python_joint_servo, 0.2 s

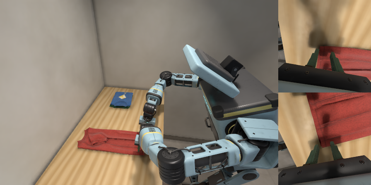R joints 108 23 -106 96 -102 68 -14, 499 -69 827, 10 7 -99, 99 -1 10, 36. L joints 112 26 -111 98 -100 63 162, 501 94 823, 11 -7 -99, 99 -5 11, 36. Torso joints 431. Base. Camera 444 689 1650, 11 -84 -54, -99 -14 1
right.servo_j([1.892, 0.407, -1.843, 1.676, -1.781, 1.180, -0.237])
right.gripper.move(0.036)
left.servo_j([1.959, 0.449, -1.946, 1.703, -1.744, 1.097, 2.828])
left.gripper.move(0.036)
torso.move(0.431)
base.move(0.000, 0.000, 0.000)

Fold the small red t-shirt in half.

right.servo_j([1.875, 0.403, -1.850, 1.667, -1.798, 1.166, -0.235])
left.servo_j([1.944, 0.435, -1.953, 1.689, -1.758, 1.093, 2.827])
